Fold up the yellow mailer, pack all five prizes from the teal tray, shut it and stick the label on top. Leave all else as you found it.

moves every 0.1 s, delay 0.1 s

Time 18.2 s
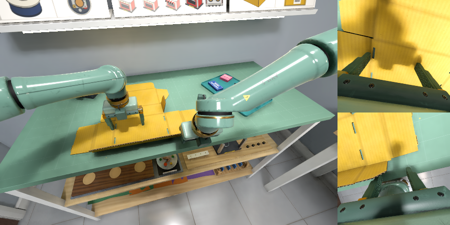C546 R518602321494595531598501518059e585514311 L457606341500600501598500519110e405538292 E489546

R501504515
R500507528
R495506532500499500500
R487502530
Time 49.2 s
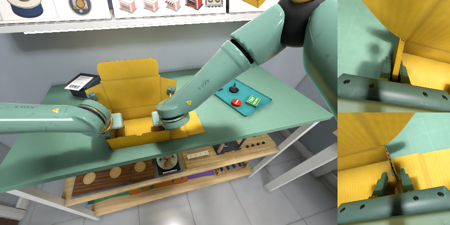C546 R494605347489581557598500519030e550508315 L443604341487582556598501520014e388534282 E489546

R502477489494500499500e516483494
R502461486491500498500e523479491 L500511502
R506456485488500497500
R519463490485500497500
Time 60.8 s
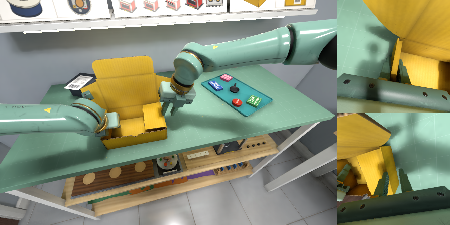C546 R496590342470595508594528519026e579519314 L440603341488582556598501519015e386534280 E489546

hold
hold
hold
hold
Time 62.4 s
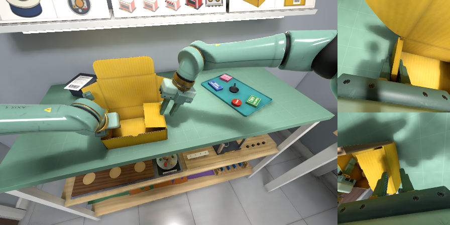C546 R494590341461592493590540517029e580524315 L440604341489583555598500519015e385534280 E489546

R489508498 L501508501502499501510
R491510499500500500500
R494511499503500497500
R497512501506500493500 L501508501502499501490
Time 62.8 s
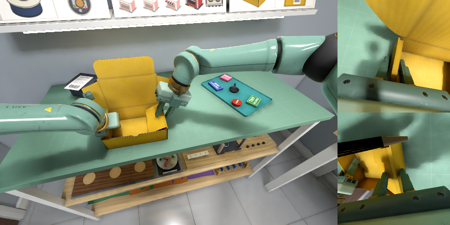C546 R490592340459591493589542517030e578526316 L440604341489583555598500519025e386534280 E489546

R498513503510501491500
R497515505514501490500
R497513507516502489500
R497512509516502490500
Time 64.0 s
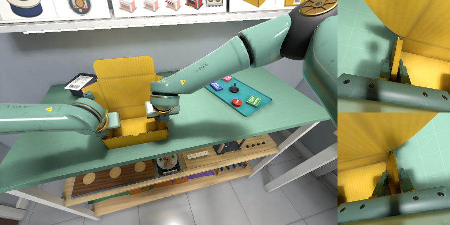C546 R489601348490588546598501519030e558515317 L441604341489583555598500519015e386534280 E489546

R501502507509500502500
R500501503504500501500
hold
hold
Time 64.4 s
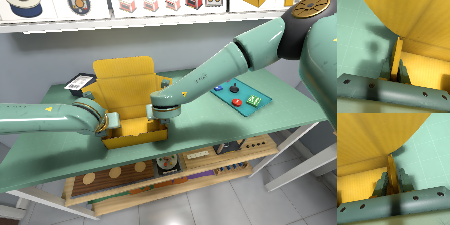C546 R489602350489582557598500519030e555515317 L440604341489583555598500519015e386534280 E489546

R503498502501503497479
R505497504502505494500
R503499503502503495500
R502504503
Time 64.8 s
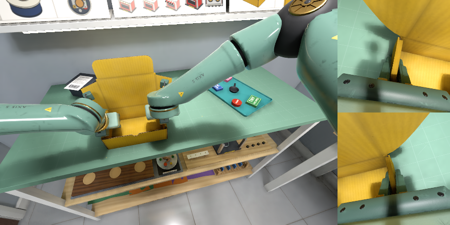C546 R490601350495581558599495516011e552513316 L441604341489583555598500519015e386534280 E489546

R501509503
R501511503
R501515502500501499500
R501518502500501499500
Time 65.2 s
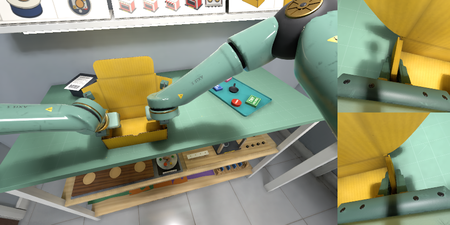C546 R490602351494581558599496516012e552514317 L440604341489583555598500519015e386534281 E489546

R501516502500501499500
R501517502500501500500
hold
hold
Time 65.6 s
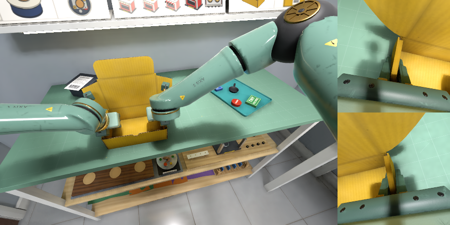C546 R490604351491582557599499517011e553516318 L440604341489583555598500519015e386534281 E489546

R501513502502501498500
hold
R501513503503501498503
hold
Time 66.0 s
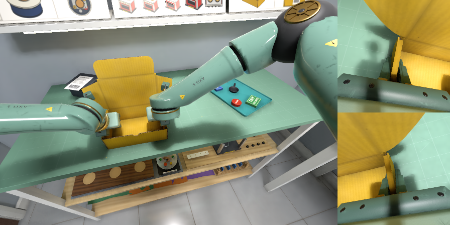C546 R490604351492582556599498517011e554516318 L440604341489583555598500519015e386534281 E489546

R501514503
R500513503503501499500
R500514503
hold
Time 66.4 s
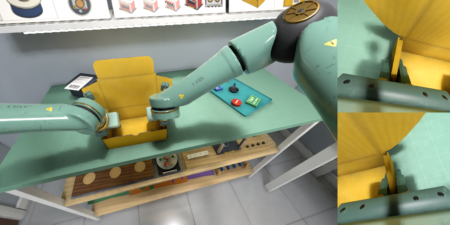C546 R490605351492583555599498517014e553516318 L440604341489583555598500519015e386534281 E489546

hold
hold
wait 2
R500512504504501500540 L500510501502500501540
R500511504504501500540 L500511501502500501540
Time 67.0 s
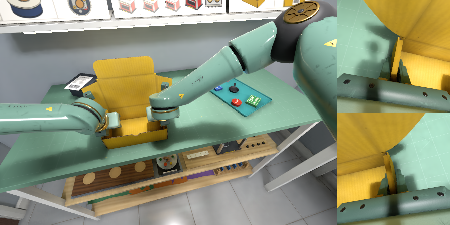C546 R490605351492583555599498517014e553516318 L440604341489583555598500519015e386534281 E489546

R500511504504501500539 L500512501502499501540
R500508503 L500509500502499501515
R501496498501500499500 L501494495499500500500
R502481491497500499500 L502477488496500500500
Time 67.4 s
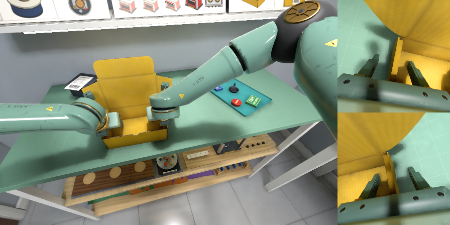C546 R490604350492583555599498517070e554516318 L440604341489584554598500519070e386534281 E489546

R503466484494500499500 L503460483494499499500
R504460478491500499500 L504456478491500498500
R503460477489500499500 L503461481490500498500
R503462477487500499500 L502470485491500498500
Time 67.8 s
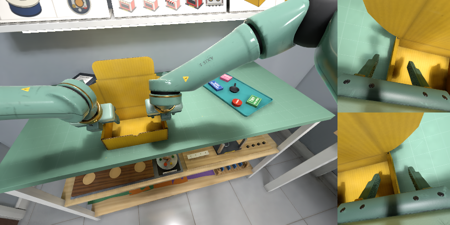C546 R492592344493588547598498518070e558507314 L442590334491589545598500519070e384524277 E489546

R503464474486499498500 L502482491494500499500
R503466472486499498500
R502471474488500498500
R501478479490500498500
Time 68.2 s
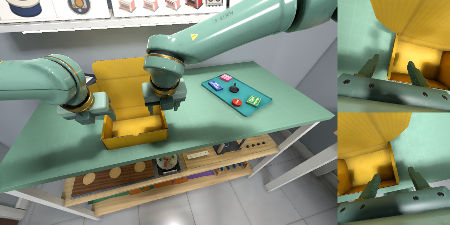C546 R493577333495595530598500519070e564498309 L442582329493592537598500519070e384518275 E489546

R500487487493500499500
hold
R500500498
hold
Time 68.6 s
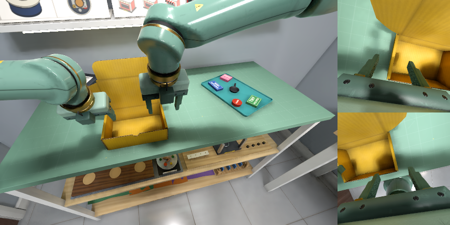C546 R493571327496598520598500518070e565496307 L442582329493593537598500519070e384518275 E489546

hold
hold
L500500499
R501500499 L501500498
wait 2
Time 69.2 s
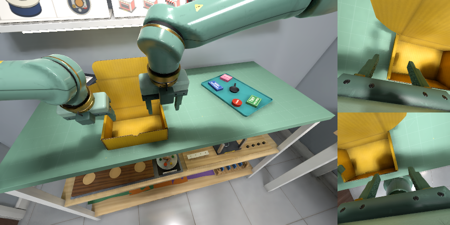C546 R493571327496598520598500518070e565496307 L442582329493593537598500519070e384518275 E489546

hold
L483498490497500499500
L466495480494500498500
L457494475493501498500
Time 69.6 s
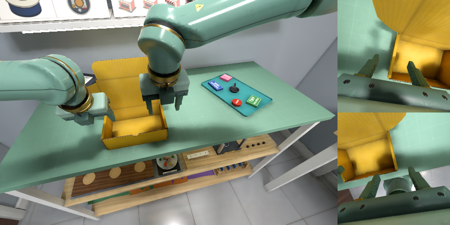C546 R493571327496598520598500518070e565496307 L440582327493593535598500519070e382518272 E489546

L455494474492501499500
L455495474493500499500
L455495473494500499500
L455496472495500500500
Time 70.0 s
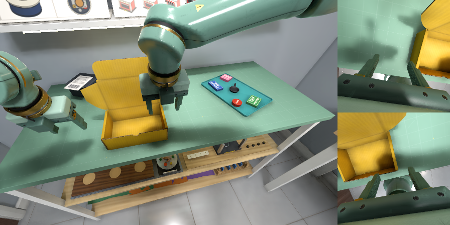C546 R493571327496598520598500518070e565496307 L418579316496597525598500518070e366522250 E489546

L456496472496500500500
L456497471
L456498471
L456498471
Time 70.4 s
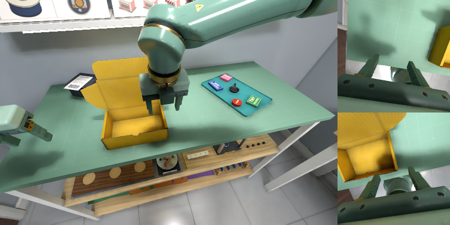C546 R493571327496598520598500518070e565496307 L402578306497598521598500517070e361527236 E489546

L457498472
L460498474
L466498477
L479499486
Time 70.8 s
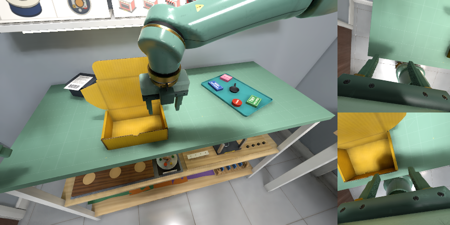C546 R493571327496598520598500518070e565496307 L383577295497598521598500517070e359535216 E489546

hold
hold
hold
hold
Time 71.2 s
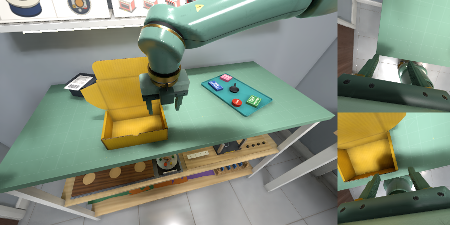C546 R493571327496598520598500518070e565496307 L378577291496598521598500518070e359537212 E489546

hold
hold
L500499500
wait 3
R519500502
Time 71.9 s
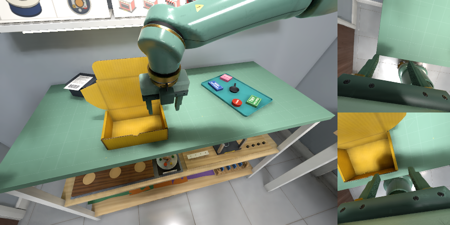C546 R493571327496598520598500518070e565496307 L378577291496598521598500518070e359537212 E489546

R538500504501500500500
R549500505
R551501504501499500500
R550501505501499500500
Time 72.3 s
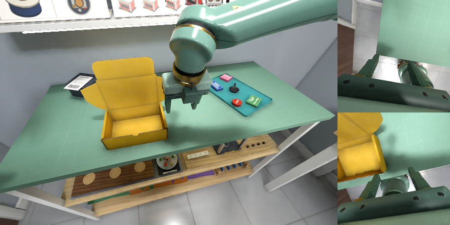C546 R509571329496598521598500519070e578496305 L378577291496598521598500518070e359537212 E489546

R550501505
R551501505501500500500
R551501505e547518477
R551500505501499499500e546527477
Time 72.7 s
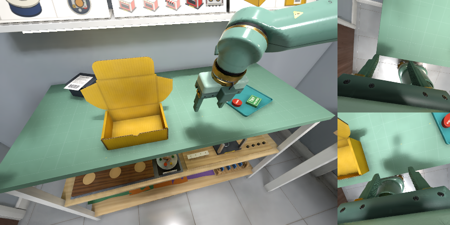C546 R531571331495597523598501520070e598501296 L378577291496598521598500518070e359537212 E489546

R550501505501499499500e542529475
R546501505e535527475
R540501504501500499500e528525477
R524500502e516516486
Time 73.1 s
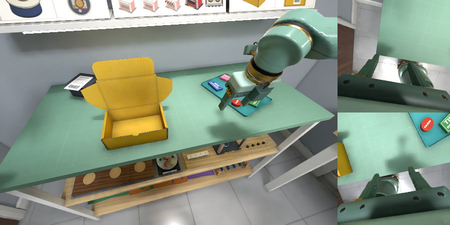C546 R551572333494597524598501521070e616513285 L378577291496598521598500518070e359537212 E489546

hold
hold
hold
R501500500
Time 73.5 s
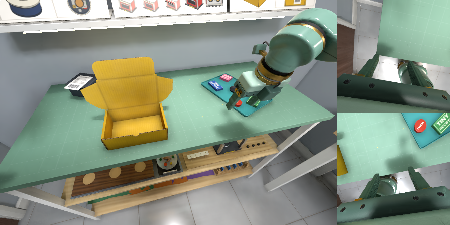C546 R555572333495597525598500521070e620517281 L378577291496598521598500518070e359537212 E489546

hold
R501499500
R501499500
hold
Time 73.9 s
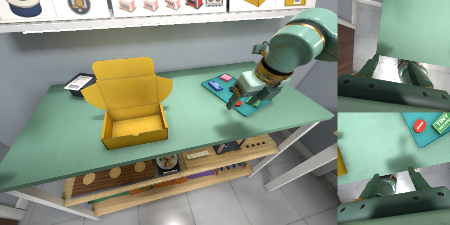C546 R556572333495597525598499521070e620517281 L378577291496598521598500518070e359537212 E489546

R501500500
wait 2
R500499499500501501500
R498500499500501502500
R494500497499502504500
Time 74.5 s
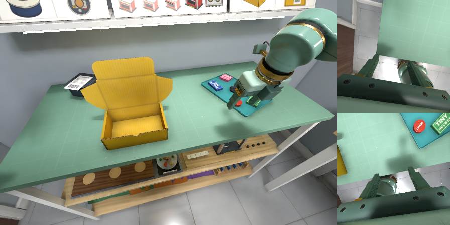C546 R556572333495597525598500520070e620517281 L378577291496598521598500518070e359537212 E489546

R489500495497505507500
R485500493496507511500e501502499
R481500491494509514500e503501497
R477497489492511517500e504502496
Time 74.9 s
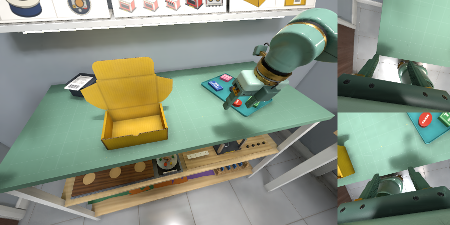C546 R551572331487597522599511514070e621518281 L378577291496598521598500518070e359537212 E489546

R473495488490514520500e504504496
R469491487488516523500e505505495
R466486486485519526500e505506495
R464480487481522529500e505507495
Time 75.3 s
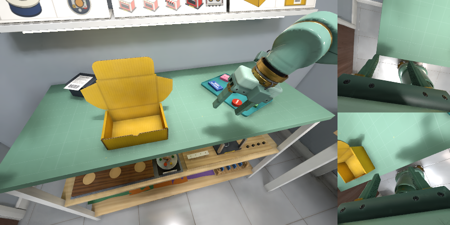C546 R540570327463592514592539491070e622519280 L378577291496598521598500518070e359537212 E489546

R464475489478525531500e505508494
R464468492474527532500e505507494
R467461496469528534500e504509495
R472454502465530536500e505509493
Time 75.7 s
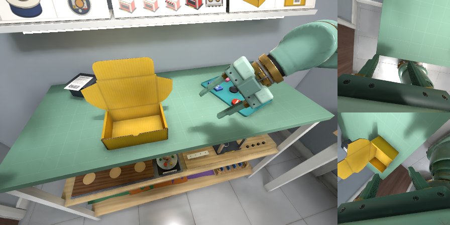C546 R524560323430571508557562446070e623521278 L378577291496598521598500518070e359537212 E489546

R479451510461531537500e506509492
R487449518457531538500
R497450526453531539500
R507454534450531540500
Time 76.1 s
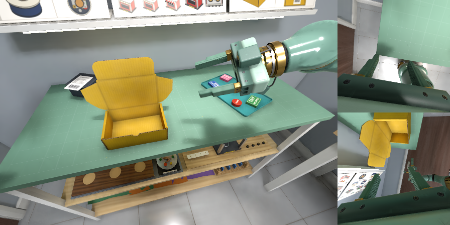C546 R515540327407532517493532406070e626524275 L378577291496598521598500518070e359537212 E489546

R518461540449530541500
R528471543448529542500
R537483544447529543500
R544495544447529543500
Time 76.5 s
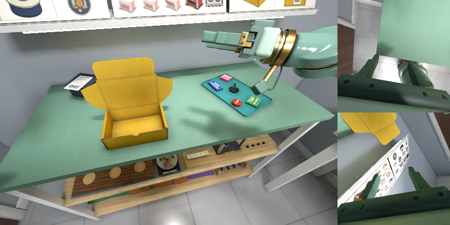C546 R524523346415497553461436433070e628529271 L378577291496598521598500518070e359537212 E489546

R548509540449529543500
R551522533451529542500
R551533525452529541500
R549541516455529538500
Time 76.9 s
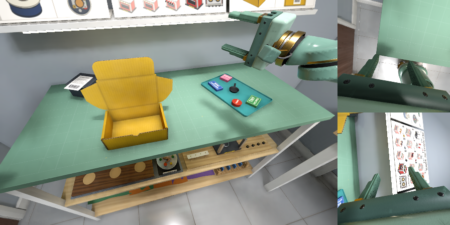C546 R542527360443501582498400499070e630532268 L378577291496598521598500518070e359537212 E489546

R545547506458530535500
R541549497460530532500
R536549489463529529500
R532546482466528525500
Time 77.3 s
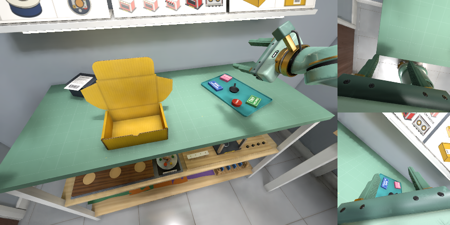C546 R561546363472532591558430542070e631535265 L378577291496598521598500518070e359537212 E489546

R527542477469526521500
R522538474473525517500
R518533473475523514500
R515527473478520512500
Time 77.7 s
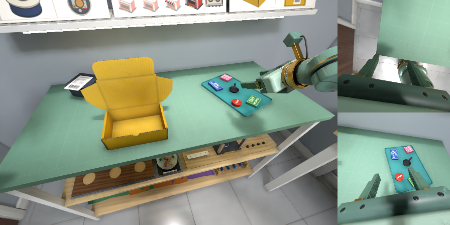C546 R573564354489563577590474534070e632537262 L378577291496598521598500518070e359537212 E489546

R512521475481517509500
R509517477484514506500
R507513481487511505500
R505510484490509504500
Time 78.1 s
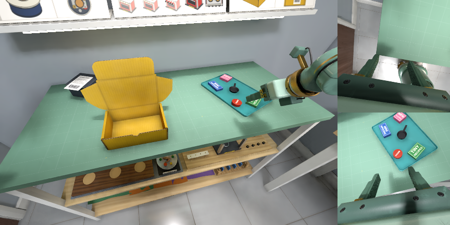C546 R578574343496581559599495514070e632538260 L378577291496598521598500518070e359537212 E489546

R504507489493507502500
R502503494496504501500
R501501497
hold
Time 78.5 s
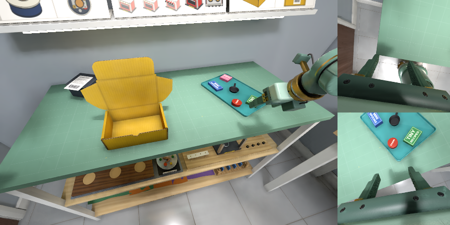C546 R579577338498586550600500504070e632538259 L378577291496598521598500518070e359537212 E489546

hold
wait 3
R499499499
hold
hold
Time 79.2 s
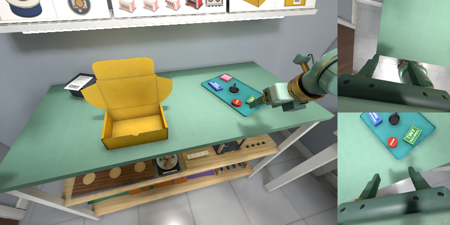C546 R579577338498587550600500504070e632538259 L378577291496598521598500518070e359537212 E489546

hold
B500498503
B501491513
B503482529
B505473545
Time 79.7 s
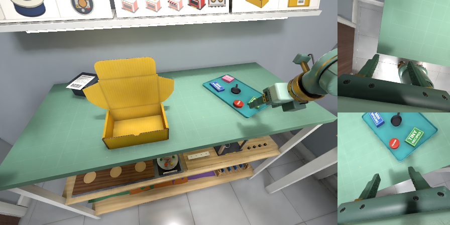C546 R579577338498587550600500504070e632538258 L378577291496598521598500518070e359537214 E489546

B507466557
B508461565
B509459568
B509460567
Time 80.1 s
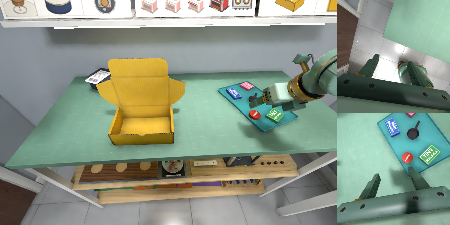C546 R579577338498587550600500504070e632538260 L378577291496598521598500518070e359537212 E489546

B507464560
B506470549
B504479534
B502489518
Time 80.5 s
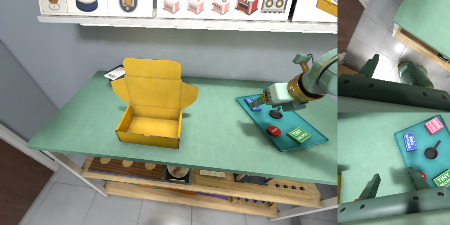C546 R579577338498587550600500504070e631538257 L378577291496598521598500518070e358537213 E489546

hold
hold
hold
hold
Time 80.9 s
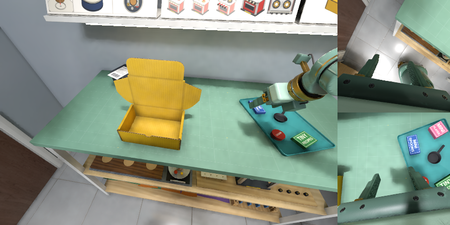C546 R579577338498587550600500504070e632538259 L378577291496598521598500518070e359537212 E489546

E495500
E476500
E449500
E428500
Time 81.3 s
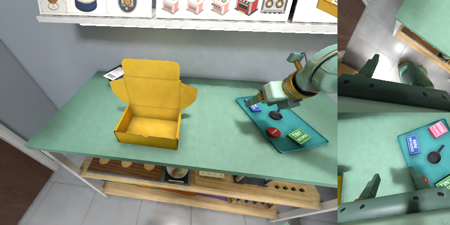C546 R574577342495587550600500509070e631538266 L375577285495598521597500523070e360537205 E486546

E426500
E447500
hold
hold
